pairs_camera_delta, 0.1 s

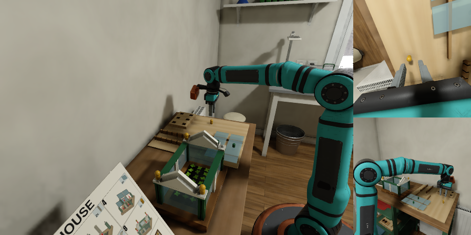R 206 -30 1158, 4 89 46, -43 44 -79, 33. Camera 620, -4 -88 -47

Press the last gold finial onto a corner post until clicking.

position x=+6 y=+14 z=+18 rotation rx=+0.4 ry=+0.0 rz=-0.2
